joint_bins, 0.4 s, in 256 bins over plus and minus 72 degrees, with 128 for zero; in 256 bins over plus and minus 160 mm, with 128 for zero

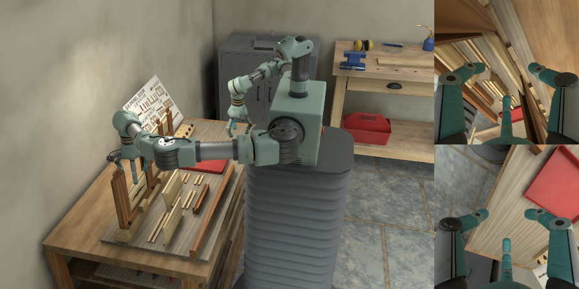R joints 69 77 -83 134 108 -100 88, 325 -351 976, 0 0 -100, 100 1 0, 72, tips 0 -44 147, 38 22 146, -38 22 147. L joints 89 23 -88 65 -128 110 6, 620 170 1044, 0 0 -100, 100 0 0, 84, tips 0 50 147, 43 -25 147, -43 -24 147. Torso joints 463. Base. Camera -71 1362 2012, 24 -81 -53, -96 -27 -3

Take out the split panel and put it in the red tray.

128 128 128 128 128 128 128 128 128 128 128 128 128 128 128 128 128 127 128 128 128 128 127 128 150 128 128 128 128 128 128 128 128 128 128 128 128 128
